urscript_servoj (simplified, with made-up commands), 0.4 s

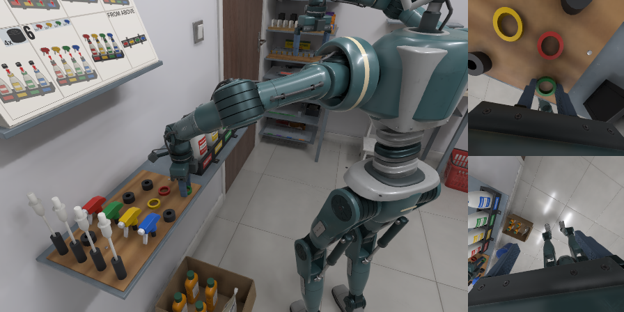R joints 113 2 -87 78 -68 98 -101, 411 69 355, 0 0 -100, 0 -100 0, 110. L joints 83 111 -117 94 91 -56 46, 185 619 14, -1 -1 -100, 90 -43 0, 37. Torso joints 479. Base. Camera -511 702 611, 78 -28 -56, -33 -94 1
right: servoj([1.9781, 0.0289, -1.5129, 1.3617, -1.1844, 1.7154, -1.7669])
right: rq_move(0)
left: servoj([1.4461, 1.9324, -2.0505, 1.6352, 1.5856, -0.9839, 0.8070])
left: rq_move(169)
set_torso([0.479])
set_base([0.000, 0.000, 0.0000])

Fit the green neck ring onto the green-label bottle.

left: servoj([1.4224, 1.9966, -1.9026, 1.7443, 1.5565, -1.1113, 0.8607])
left: rq_move(189)
set_base([0.000, 0.000, 0.0001])
